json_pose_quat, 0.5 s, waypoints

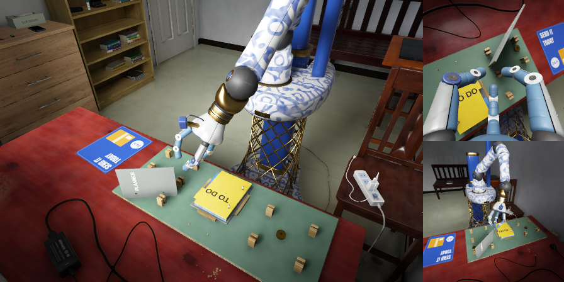R 612 -21 894, 40 -41 -82, -81 -58 -10, 33, tips 0 -24 146, 22 12 147, -21 12 147. Base. Camera 1036 323 1377, -67 -42 -61, -52 86 -2
{"arm": {"position": [0.612, -0.021, 0.894], "rotation": [0.091, 0.843, -0.447, 0.284], "gripper": 0.033, "thumb": [0.000, -0.024, 0.146], "index": [0.022, 0.012, 0.147], "middle": [-0.021, 0.012, 0.147]}, "base": [0.000, 0.000, 0.000]}

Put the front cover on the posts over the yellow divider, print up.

{"arm": {"position": [0.630, -0.026, 0.903], "rotation": [0.294, 0.785, -0.478, 0.262], "index": [0.022, 0.013, 0.147], "middle": [-0.022, 0.013, 0.147]}, "base": [0.001, 0.001, 0.000]}
